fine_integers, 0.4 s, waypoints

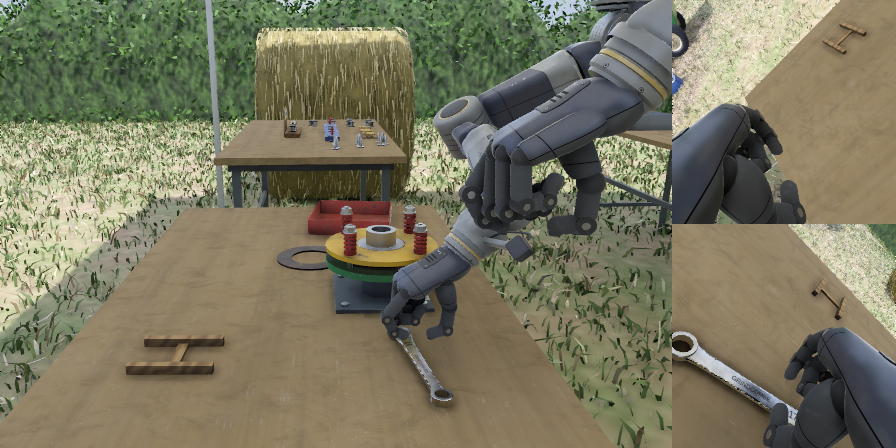R 470 58 31, 9 1 -100, 98 17 9, 15, tips 17 26 107, 17 68 108, 6 43 75, -10 40 66, -21 39 60. L 428 340 272, 0 -1 -100, -99 17 0, 17, tips 17 -24 106, 17 -69 108, 7 -44 74, -10 -40 66, -21 -39 59. Base. Camera 603 805 424, -3 -96 -28, -100 3 -1
46954,5831,3128,19835,23534,1098,1460,1677,2591,10672,1749,6761,10796,627,4342,7468,-970,4027,6638,-2139,3902,5988,42778,33982,27246,20197,-24039,97,1712,1718,-2430,10595,1697,-6911,10769,653,-4373,7420,-975,-3982,6600,-2100,-3870,5927,0,0,0

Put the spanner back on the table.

46910,5873,-451,19882,23387,1125,1438,1680,2581,10675,1704,6756,10786,626,4343,7479,-974,4029,6645,-2059,3892,5912,42789,33988,27244,20198,-24032,100,1715,1728,-2435,10596,1686,-6903,10771,654,-4375,7431,-980,-3985,6600,-2074,-3861,5920,-7,0,1
